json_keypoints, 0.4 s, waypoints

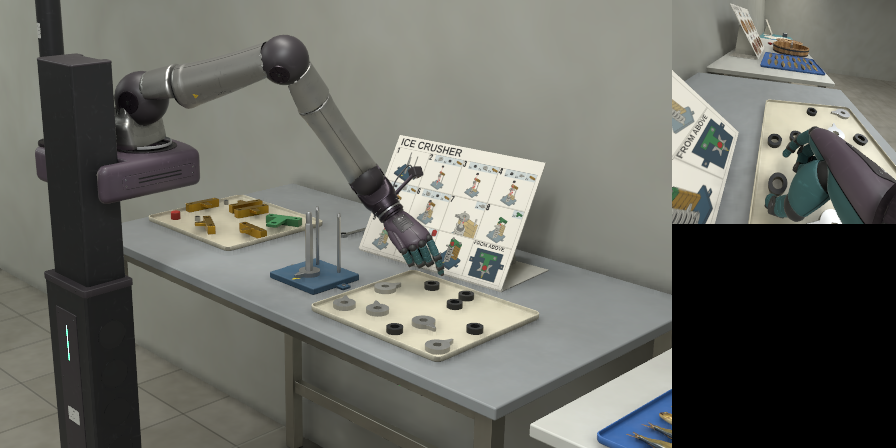R 472 -476 59, 42 -16 -89, -35 -94 0, 38, tips 16 10 124, 15 83 126, 7 44 74, -10 40 66, -21 39 59. Base. Camera -1142 -1862 813, 66 69 -30, 72 -69 0
{"arm": {"points": [421.1, -456.8, 165.7, 481.9, -448.8, 58.5, 461.5, -503.1, 58.6], "thumb": [15.5, 10.5, 124.3], "index": [15.3, 83.0, 125.6], "middle": [6.7, 44.0, 73.6], "ring": [-10.0, 39.7, 66.3], "little": [-21.3, 39.1, 59.4]}, "base": [0.0, 0.0, 0.000]}

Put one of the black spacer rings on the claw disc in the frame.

{"arm": {"points": [421.0, -455.1, 125.0, 481.8, -448.0, 17.7, 461.2, -503.0, 18.5], "thumb": [15.5, 10.6, 124.3], "middle": [6.7, 44.1, 73.7], "ring": [-10.0, 39.8, 66.5], "little": [-21.1, 39.7, 58.7]}, "base": [0.0, -0.1, 0.000]}
